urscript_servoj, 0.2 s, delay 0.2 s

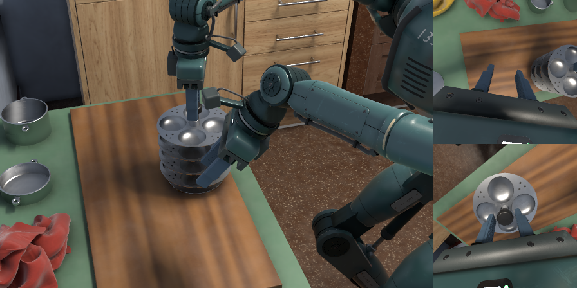R joints 104 2 -94 56 -76 94 -117, 540 15 966, 0 0 -100, 14 99 0, 40. L joints 121 54 -115 113 -100 60 51, 528 212 970, 56 -12 -82, -21 -98 -1, 44. Torso joints 297. Base. Camera 581 986 1611, -7 -79 -60, -100 9 0
servoj([1.8149, 0.0282, -1.6471, 0.9820, -1.3274, 1.6470, -2.0479]) # right
rq_move(162) # right
servoj([2.1170, 0.9395, -2.0121, 1.9800, -1.7486, 1.0407, 0.8954]) # left
rq_move(153) # left
set_torso([0.297])
set_base([0.000, 0.000, 0.0000])

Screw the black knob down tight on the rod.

servoj([1.8192, 0.0330, -1.6535, 0.9897, -1.3204, 1.6399, -1.8072]) # right
rq_move(254) # right
